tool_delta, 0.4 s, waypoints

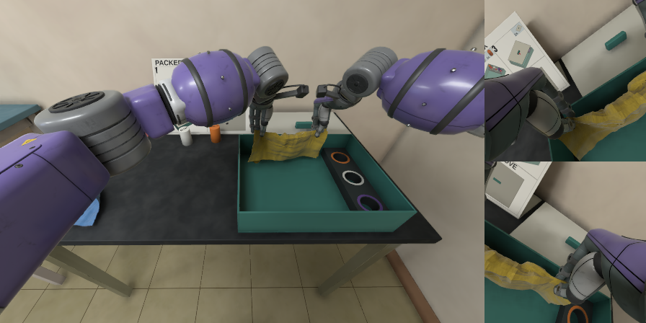R 232 297 475, 0 100 0, 0 0 100, 1, tips 16 28 124, 21 43 123, 4 43 124, -12 47 122. L 61 298 474, 0 100 0, 0 0 -100, 0, tips 16 -33 124, 22 -46 124, 4 -44 124, -12 -47 122. Base. Head 0 42. Camera 438, 0 67 74, 100 0 0

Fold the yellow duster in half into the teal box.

R501448552491501500499t501516495i499494497m500497499r500500500 L499552552509500500500t502484495i498510495m500503499r500500500 B500500500 E500499
